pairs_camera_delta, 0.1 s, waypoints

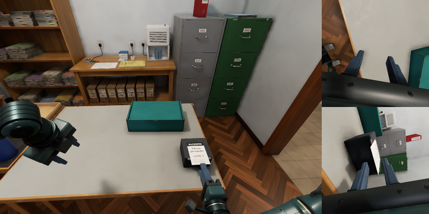R 162 245 545, -5 -50 87, 1 -87 -50, 30. L -300 148 459, -5 58 81, 32 -76 57, 50. Base. Head -3 36. Camera 595, 0 -81 -58

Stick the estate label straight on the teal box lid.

R: position x=+1 y=-14 z=+21 rotation rx=-0.1 ry=+0.0 rz=+0.0 grip=+1 | L: position x=+0 y=+0 z=+1 rotation rx=+0.1 ry=+0.1 rz=+0.0 grip=-1 | base forward=+0 left=+0 turn_left=+0.0 | head pan=+0.0 tilt=+0.2
